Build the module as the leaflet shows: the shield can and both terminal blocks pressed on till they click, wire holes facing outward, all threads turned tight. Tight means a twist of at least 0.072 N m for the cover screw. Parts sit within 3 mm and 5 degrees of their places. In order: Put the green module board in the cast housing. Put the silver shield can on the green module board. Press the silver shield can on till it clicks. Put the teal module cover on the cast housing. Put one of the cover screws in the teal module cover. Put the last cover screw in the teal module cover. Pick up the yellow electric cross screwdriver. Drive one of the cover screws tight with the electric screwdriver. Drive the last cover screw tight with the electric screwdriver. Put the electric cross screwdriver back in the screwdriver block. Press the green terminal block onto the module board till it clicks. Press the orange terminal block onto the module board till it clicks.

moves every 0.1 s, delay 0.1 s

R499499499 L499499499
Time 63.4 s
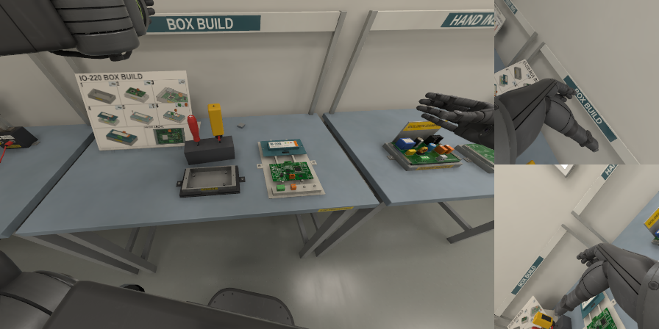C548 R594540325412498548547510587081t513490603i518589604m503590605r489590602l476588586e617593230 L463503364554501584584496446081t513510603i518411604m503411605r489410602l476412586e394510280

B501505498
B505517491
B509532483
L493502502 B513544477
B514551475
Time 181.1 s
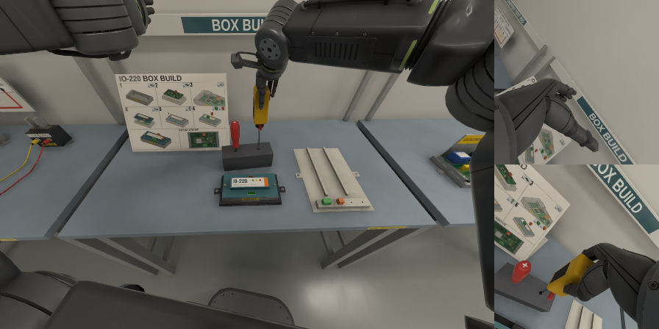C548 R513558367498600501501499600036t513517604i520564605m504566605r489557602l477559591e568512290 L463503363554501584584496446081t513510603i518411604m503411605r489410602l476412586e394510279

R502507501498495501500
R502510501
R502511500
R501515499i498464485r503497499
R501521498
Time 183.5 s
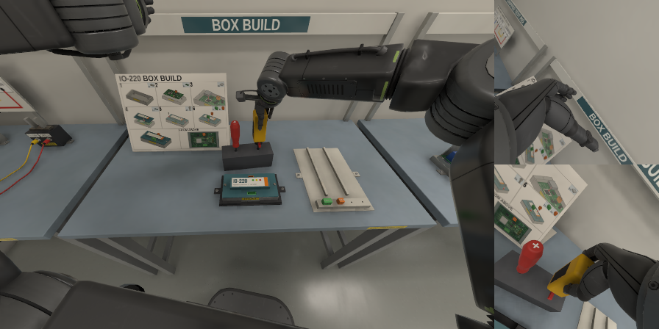C548 R513577368497600499497501600036t513517604i519565605m503566604r488557602l477559591e570520293 L463503363554501584584496446081t513510603i518411604m503411605r489410602l476412586e394510279

Rt500513497i499492499m500495499r501499500
Rt500499500i500501500m500501500r500501500l500501500
Rt500499500i500501500m499501500r500502500l500502500
Rt500499500i500502500m499501500r500503500l500503500
Rt500499500i500502500m499502500r500504500l500503500
Rt500494499i500506500m500506500r500509500l500508500
Rt500488499i499510500m501513500r501514500l500514500
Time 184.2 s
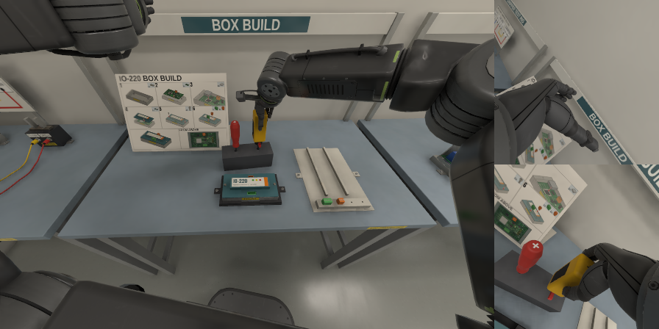C548 R513577368497600499497500600042t513514605i519568606m502569605r488559602l477561591e570520293 L463503363554501584584496446081t513510603i518411604m503411605r489410602l476412586e394510279

Rt500488500i499510500r501516499l500514499
Rt499493500i499505499m501506500r501510500
R501496499i500500499m501500500r501505500
R501484498i500498500m500497500r501501500
R500471498t500501500m500496500
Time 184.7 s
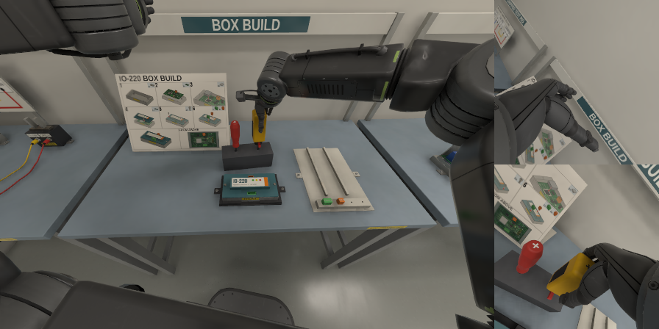C548 R513577368498600499497500600064t513502604i518577605m503580605r489576602l477577591e570520293 L463503363554501584584496446081t513510603i518411604m503411605r489410602l476412586e394510279

R500461498m500496500
R502457496500499500500
R509456491500494500500e510485489
R519461482500488500500
R536475467500479500500
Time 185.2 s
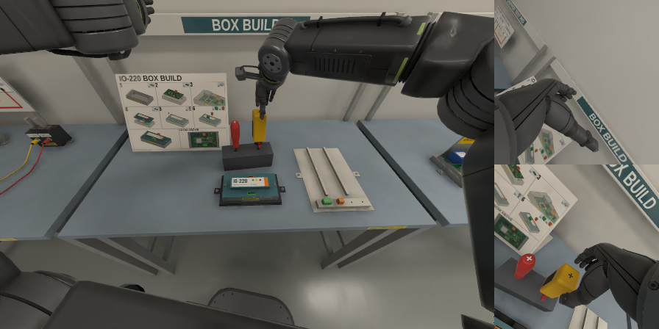C548 R514563367498600499496500600061t513503604i518576605m503576605r490576602l477577591e571516291 L463503363554501584584496446081t513510603i518411604m503411605r489410602l476412586e395510279

R550492455500470500500
R559511448500462500500e583523465
R560527446500457500500e581536462
R558539447500453499500
R555546448500451499500
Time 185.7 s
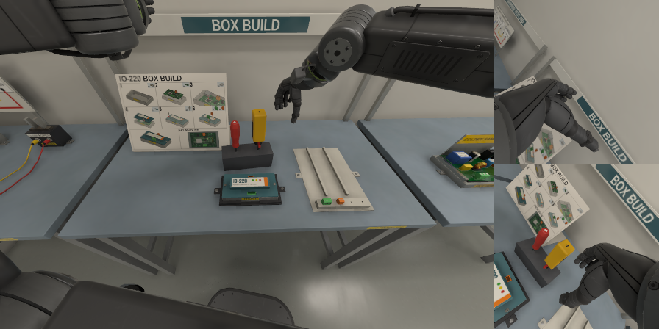C548 R531560351498600499456500590060t513503604i518576606m504576605r490576602l477577591e597519279 L463503363554501584584496446081t513510603i518411604m503411605r489410602l476412586e394510279

R552552451500450499500
R550556453500450500500
R548560455500453500500e531547469
R544561458500457500500e522538474
R537559464500463500500
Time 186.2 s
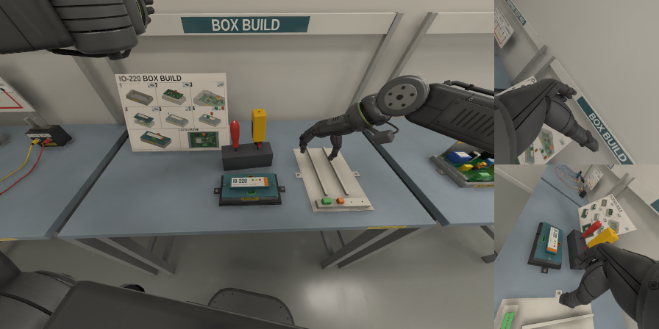C548 R552581331500600500409500542060t513503604i518576606m504576605r490576602l477577591e618540264 L463503363554501584584496446081t513510603i518411604m503411605r489410602l476412586e394510279

R530555471500470500500
R521547479500479500500
R514537486499486500500
R507522491
hold
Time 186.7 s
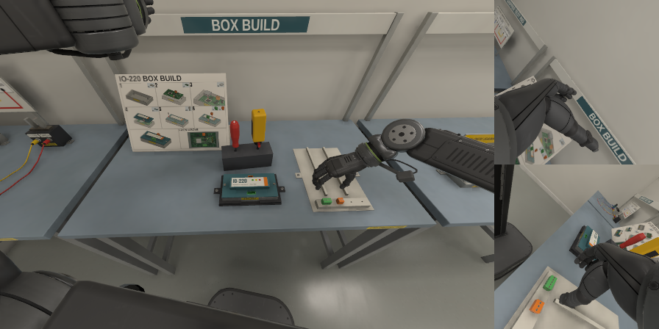C548 R564602320500600501400500503060t513503604i518576606m504576605r490576602l477577591e622551258 L463503363554501584584496446081t513510603i518411604m503411605r489410602l476412586e394510280

R501503498500499500500
hold
R500500499
hold
hold
hold
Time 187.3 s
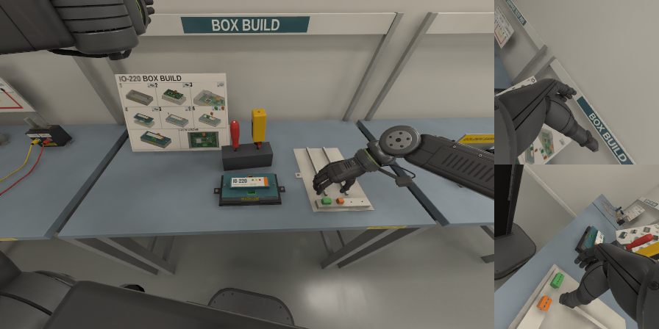C548 R564605319500600500400500500060t513503604i518576606m504576605r490576602l477577591e623552257 L463503363554501584584496446081t513510603i518411604m503411605r489410602l476412586e394510280

R499499499
hold
hold
R499500499
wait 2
Rl501498501
Rt500499500m500499500
Rt500496500i498504500m500488497r500493499l501497501
Rt500491500i497509499m500471484r500476491l502481501
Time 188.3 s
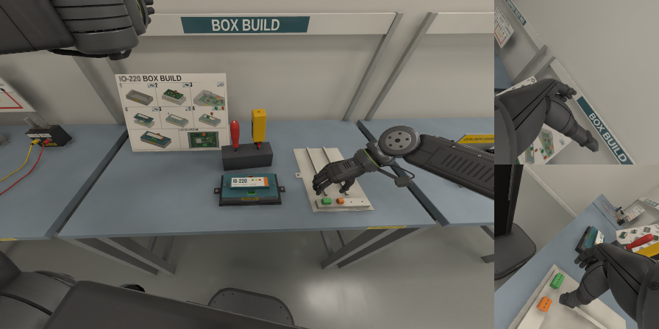C548 R564605319500600500400500500061t513503604i518576606m504575605r490576602l477576591e622552257 L463503363554501584584496446081t513510603i518411604m503411605r489410602l476412586e394510280

Rt500489499i495511498m501466468r501462473l505461488
Rt500490499i496509498m502475466r502466461l505460468
Ri498505499r501482467l502478461
Rr501495483l500495471
Rm500499494l500501489
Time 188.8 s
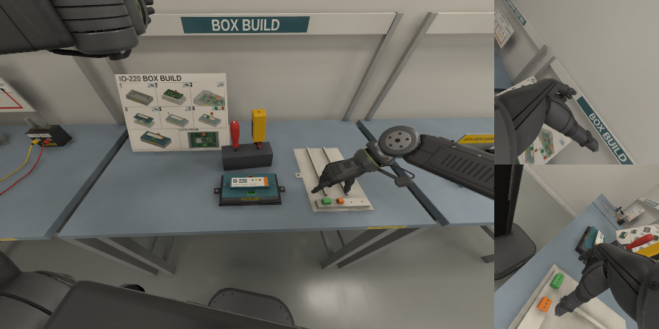C548 R564605319500600500400500500062t512489603i513589604m505537568r491534562l482531558e622552257 L463503363554501584584496446081t513510603i518411604m503411605r489410602l476412586e394510280

Rt500501500i500497501r501500495l500501495
R500502498t500506502i500489502
R500505496t500511501i500484501
R501509495t500515501i500486501r500500499
R501510494t500512500i500489500
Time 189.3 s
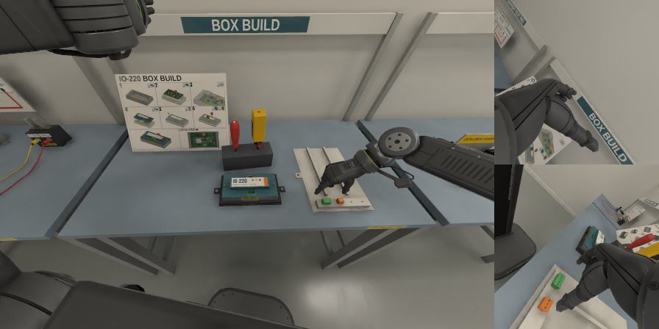C548 R564606318500600500400500500047t513497605i513576605m505537563r492533556l482533550e623552257 L463503363554501584584496446081t513510603i518411604m503411605r489410602l476412586e394510280

R502511494t500510500i500495500
R501511494t500510500i500496500
R501513496t500504500i500496500
R500515497t500502500i500496500
R500514498t500503500
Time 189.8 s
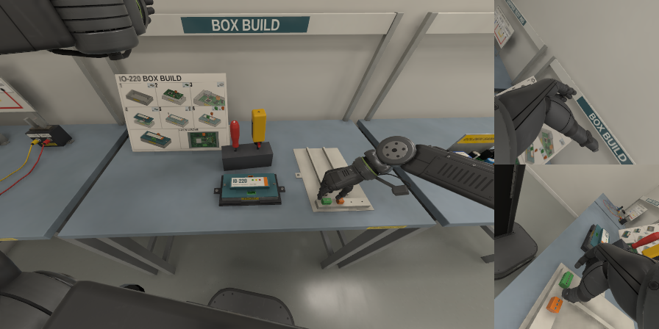C548 R565611317500600500400500500028t513511605i513567606m505537563r492533556l482533550e623554256 L463503363554501584584496446081t513510603i518411604m503411605r489410602l476412586e394510280

R500511499t501514498i501486498m500500498r500500499
Rt500501500i500499500m500500499r499500500
R500503499t500499500
Rm500500501
hold
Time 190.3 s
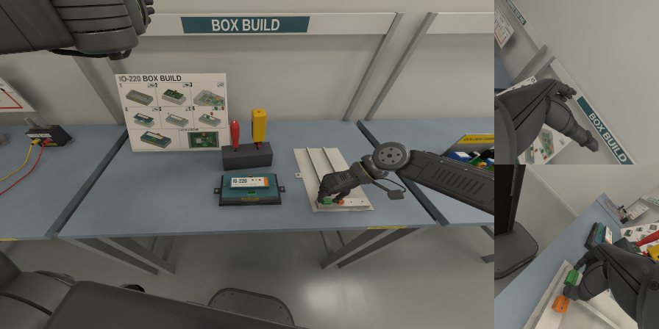C548 R565615317500600500400500500022t513515605i513563605m505537562r491533556l482533550e623556256 L463503363554501584584496446081t513510603i518411604m503411605r489410602l476412586e394510280

Rr501500500
hold
Rt500504500i500496500
Rt500506500i500495500
Ri500495500
Rt500505500i500494500
Rt500504500i500494500
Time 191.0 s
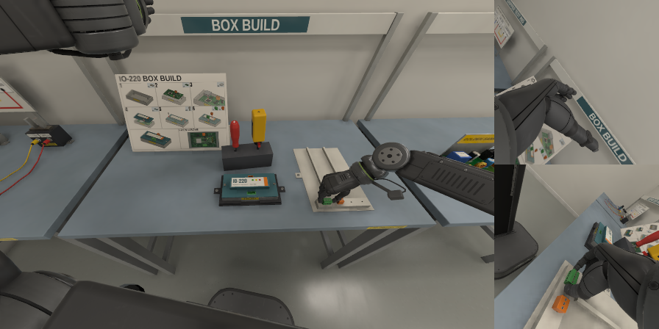C548 R565615317500600500400500500016t513519605i513559606m505537562r492533556l482533550e623556256 L463503363554501584584496446081t513510603i518411604m503411605r489410602l476412586e394510280

Rt500504500i500494500
Rt500504499i500496499
Rt501511497i501490497m500500498r500501498l501500499
Rt501517495i502484494m500500497r500500497l501500498
Rt501518495i502482494
Rt501519494i503482494m500500497r500500498l500500498
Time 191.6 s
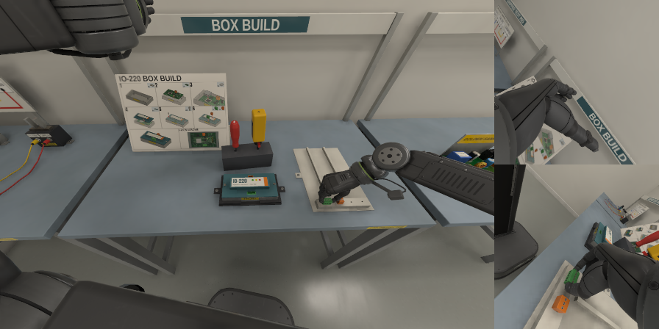C548 R565615317500600500400500500012t513522604i513556605m505537561r492534554l482533549e623556256 L463503363554501584584496446081t513510603i518411604m503411605r489410602l476412586e394510280

R500496499r500500498l500500498e500494501
R500493499m500500497r500500498e500493501
R500489499r499500498l500500498e500495500
R496486499e500494501
R485482500m500500498r500500498l500501498e497493507
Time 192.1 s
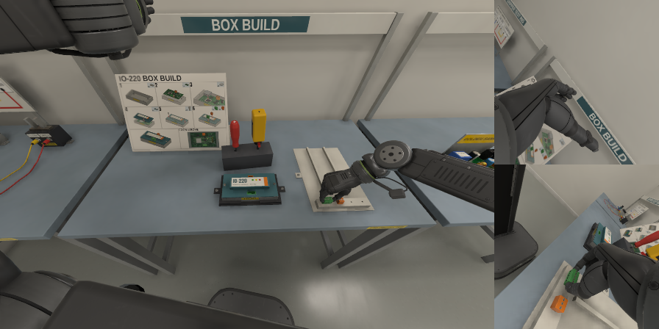C548 R565613317500600500400500500012t512522604i513556605m505537557r492533551l482533546e623554256 L463503363554501584584496446081t513510603i518411604m503411605r489410602l476412586e394510280

R469479503
R449479505500501500500
R433481507t502518495m500500498r500501499l500501499
R423484507500502500500e470489546
R419488508
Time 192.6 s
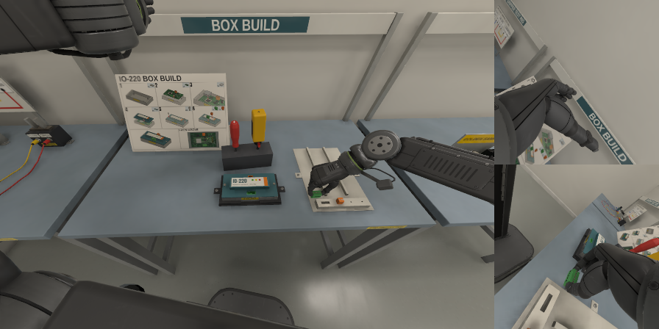C548 R551605319500600500400500500012t512522604i513556605m505537555r492534549l482534544e619551264 L463503364554501584584496446081t513510603i518411604m503411605r489410602l476412586e394510280

R419492507t503518494m500501499r500501499l500500499
R421496507501502501500
R428500506e452494543
R437503505e456494535
R451507504r499501499e463499527
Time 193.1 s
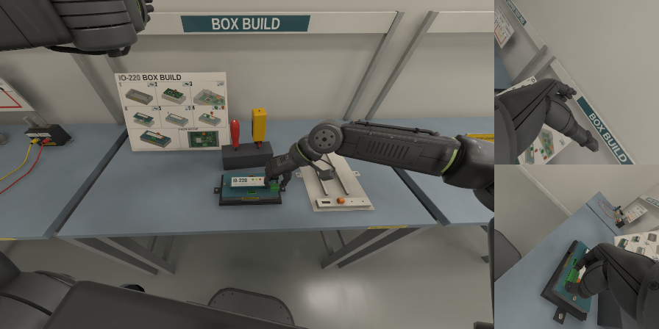C548 R520602323501600500400501503012t513522604i513556605m505538553r492535548l482535543e603547283 L463502363554501584584496446081t513510603i518411604m503411605r489410602l476412586e394509279

R465509503500501501500
R480507501
hold
hold
hold
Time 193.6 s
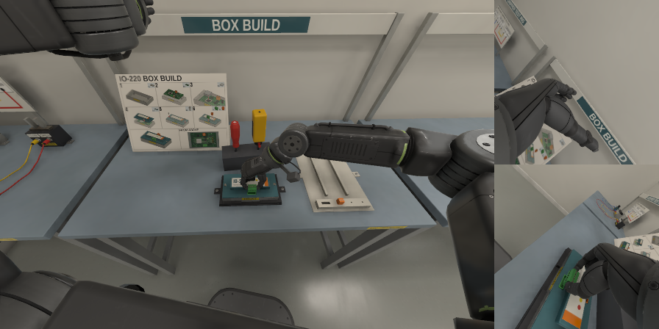C548 R506605324500600500400500504012t513522604i513556605m505538553r491536547l482535543e593548291 L463503363554501584584496446081t513510603i518411604m503411605r489410602l476412586e394510279

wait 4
R501499499
hold
hold
R501505500501499500500
R501509500501498500500
R501511499500498500500
R501508499
